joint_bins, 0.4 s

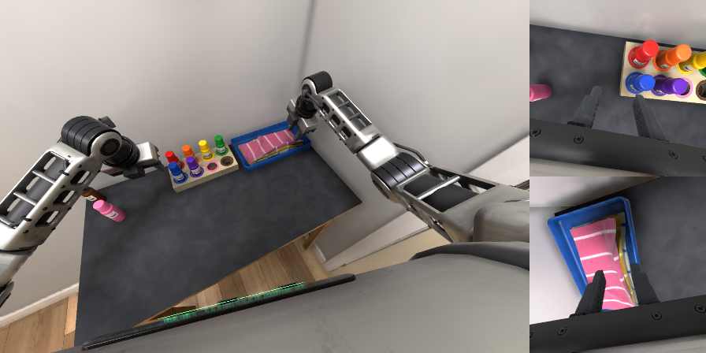R joints 44 23 -31 75 -144 88 -83, 580 -223 875, 28 7 -96, -93 -24 -29, 36. L joints 32 40 -35 109 35 -94 47, 484 246 903, 38 6 -92, 15 -99 0, 45. Torso joints 452. Base. Head -12 55. Camera 111 -15 1314, 56 -12 -82, -21 -98 0

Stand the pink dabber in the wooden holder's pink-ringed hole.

128 128 128 128 128 128 128 84 86 181 163 147 159 158 115 105 128 128 128 128 128 128
